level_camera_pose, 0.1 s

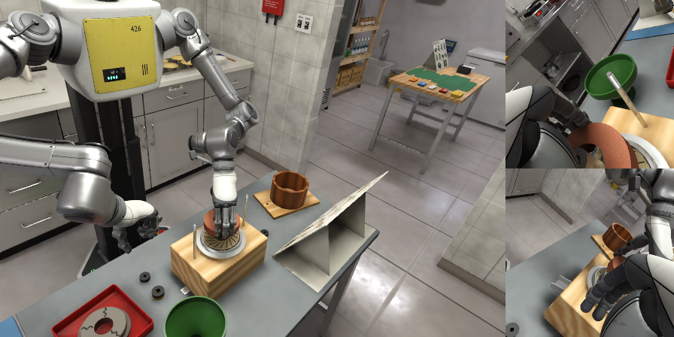R -220 601 547, 0 100 0, 55 0 83, 46, tips 13 20 134, 26 82 136, 7 82 136, -11 44 71. L -34 655 692, 0 100 -1, -20 1 98, 98, tips 9 8 134, 25 -103 136, 7 -108 135, -11 -104 132. Base. Camera 865, 6 56 83, 100 -10 0
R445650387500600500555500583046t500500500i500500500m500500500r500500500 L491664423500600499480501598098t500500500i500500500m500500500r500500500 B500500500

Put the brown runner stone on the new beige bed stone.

Ri500499500 L491665423500600499480501598083t499451500i498528500m500517500r501509501
